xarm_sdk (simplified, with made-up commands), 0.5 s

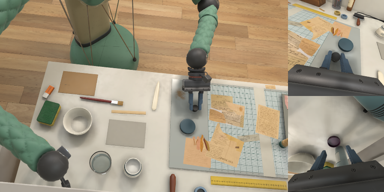R 662 -671 54, -35 -4 -93, 11 -99 0, 63. L 849 -93 40, 65 -49 -57, -60 -80 0, 27. Camera 962 -574 1020, -27 32 -91, 65 76 7
right.set_servo_cartesian([662.2, -670.7, 54.1, 179.9, 20.9, 6.1])
right.set_gripper_position(484)
left.set_servo_cartesian([848.5, -92.5, 39.7, 179.9, -54.9, -36.8])
left.set_gripper_position(208)

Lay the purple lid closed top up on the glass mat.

right.set_servo_cartesian([663.1, -667.0, 22.3, 179.9, 20.9, 6.0])
left.set_servo_cartesian([850.3, -88.9, 26.4, 179.9, -54.9, -36.3])
left.set_gripper_position(182)
